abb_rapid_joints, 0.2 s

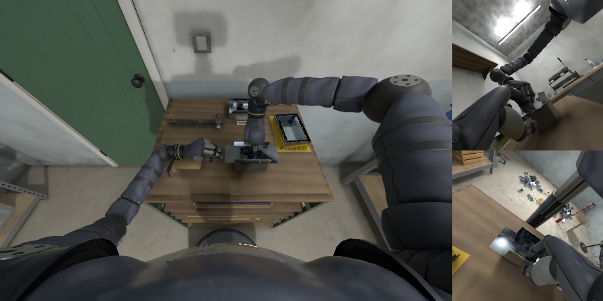R joints 91 24 -109 82 -64 87 56, 491 -122 108, 18 -3 -98, -98 5 -19, 0, tips 15 40 123, 22 51 124, 6 52 123, -10 43 56, -22 42 51. L joints 14 22 -23 82 124 -73 -94, 447 37 83, 0 -86 -50, 0 50 -86, 24, tips 15 -27 124, 23 -67 125, 7 -67 126, -10 -40 66, -21 -39 59. Torso joints 795. Base. Head 0 56. Camera 122 0 615, 56 0 -83, 0 -100 0
T_ROB_R: MoveAbsJ [91.3,23.9,-109.3,81.5,-64.0,86.8,55.7], vmax, fine, tool0;
T_ROB_R: g_MoveTo 0.0;
T_ROB_R: Set_thumb [14.8,39.8,123.0];
T_ROB_R: Set_index [22.4,51.2,124.1];
T_ROB_R: Set_middle [5.7,51.9,123.0];
T_ROB_R: Set_ring [-10.3,42.6,55.9];
T_ROB_R: Set_little [-21.8,41.7,51.2];
T_ROB_L: MoveAbsJ [14.3,22.4,-22.8,82.2,123.6,-72.6,-94.4], vmax, fine, tool0;
T_ROB_L: g_MoveTo 24.4;
T_ROB_L: Set_thumb [15.3,-27.2,124.0];
T_ROB_L: Set_index [23.4,-66.7,125.3];
T_ROB_L: Set_middle [6.8,-66.5,125.6];
T_ROB_L: Set_ring [-10.2,-40.0,66.0];
T_ROB_L: Set_little [-21.3,-39.3,59.5];
Set_torso [795.5];
Set_base [0.0,0.0,0.0];
Set_head [0.1,56.0];

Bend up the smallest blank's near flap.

T_ROB_R: MoveAbsJ [91.0,25.5,-110.2,85.9,-68.2,81.6,58.1], vmax, fine, tool0;
T_ROB_R: g_MoveTo 0.1;
T_ROB_R: Set_thumb [18.0,71.5,105.7];
T_ROB_R: Set_index [18.5,31.6,113.3];
T_ROB_R: Set_middle [4.7,35.8,112.5];
T_ROB_R: Set_ring [-10.5,42.9,55.5];
T_ROB_R: Set_little [-21.3,41.3,51.7];
T_ROB_L: MoveAbsJ [14.3,22.4,-22.8,82.2,123.5,-72.6,-94.5], vmax, fine, tool0;
T_ROB_L: g_MoveTo 24.5;
T_ROB_L: Set_thumb [15.3,-27.3,124.0];
T_ROB_L: Set_index [23.6,-66.8,125.7];
T_ROB_L: Set_middle [6.8,-66.9,125.5];
T_ROB_L: Set_ring [-10.3,-40.3,65.5];
T_ROB_L: Set_little [-21.6,-39.3,58.8];
Set_head [0.1,55.9];
